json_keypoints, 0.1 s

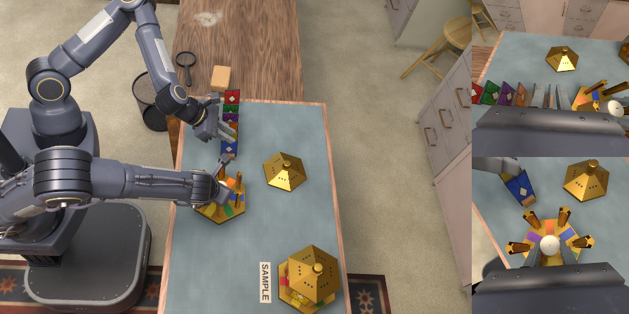R 568 -35 85, 25 43 -87, 86 -51 0, 37. L 592 123 130, 73 -1 -68, -2 -100 0, 22. Base. Camera 567 -553 1100, 4 53 -85, 100 2 6
{"right": {"points": [537.6, -87.0, 188.9, 543.5, -20.6, 85.2, 592.2, -49.4, 84.9]}, "left": {"points": [504.3, 124.8, 211.8, 592.1, 102.2, 130.4, 592.9, 143.8, 130.4]}, "base": [0.0, 0.0, 0.000]}

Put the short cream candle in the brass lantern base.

{"right": {"points": [537.6, -87.0, 181.5, 545.2, -21.7, 77.8, 590.4, -48.5, 77.5]}, "left": {"points": [504.0, 124.8, 212.0, 591.7, 102.3, 130.6, 592.6, 143.9, 130.6]}, "base": [0.1, 0.0, 0.000]}
